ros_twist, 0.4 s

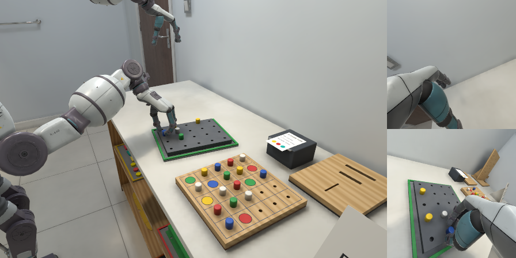R 629 -313 54, 0 1 -100, 41 -91 -1, 21, tips 21 37 153, 34 79 155, 9 79 155. L 879 -3 340, 0 0 -100, -100 0 0, 119, tips 22 14 152, 30 -130 154, 6 -130 154. Camera 174 -1078 512, 55 69 -47, 77 -64 -3

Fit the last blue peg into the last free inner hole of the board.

right_twist: {linear: {x: 0.001, y: 0.000, z: -0.015}, angular: {x: 0.00, y: 0.00, z: 0.00}}
right_gripper: {position: 0.022}
right_thumb: {thumb_x: 0.000, thumb_y: 0.000, thumb_z: 0.000}
right_index: {index_x: 0.000, index_y: 0.000, index_z: 0.000}
right_middle: {middle_x: 0.000, middle_y: 0.000, middle_z: 0.000}
left_twist: {linear: {x: 0.000, y: 0.000, z: 0.000}, angular: {x: 0.00, y: 0.00, z: 0.00}}
left_gripper: {position: 0.119}
left_thumb: {thumb_x: 0.000, thumb_y: 0.000, thumb_z: 0.000}
left_index: {index_x: 0.000, index_y: 0.000, index_z: 0.000}
left_middle: {middle_x: 0.000, middle_y: 0.000, middle_z: 0.000}
